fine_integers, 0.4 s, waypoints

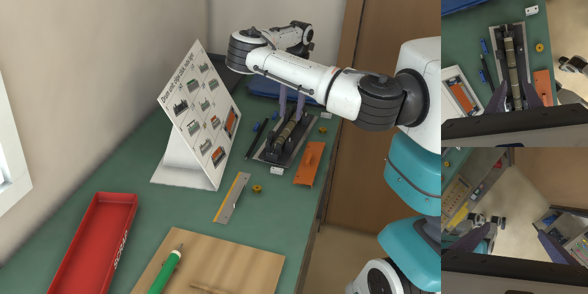R 290 -331 321, 0 0 -100, 0 -100 0, 128. L 500 197 89, 1 0 -100, -66 -75 0, 40. Base. Camera -620 752 782, 80 -24 -55, -28 -96 1
28997,-33083,32124,-31409,26,-6,12800,49987,19704,8905,-29418,10994,-133,4024,0,0,0

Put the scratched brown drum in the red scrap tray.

29024,-33126,32089,-31416,26,-6,12800,49742,19991,3809,-29381,11091,33,4024,-5,-6,-1
